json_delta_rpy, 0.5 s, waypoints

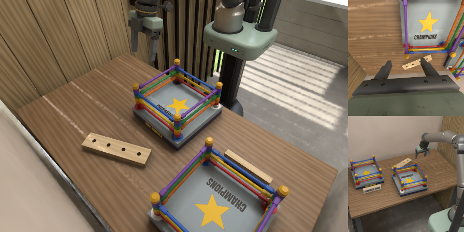R 633 17 265, 26 0 -97, 1 100 0, 80. Base. Camera 1035 531 654, -49 -46 -74, -67 74 -2

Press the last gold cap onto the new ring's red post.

{"done": true}
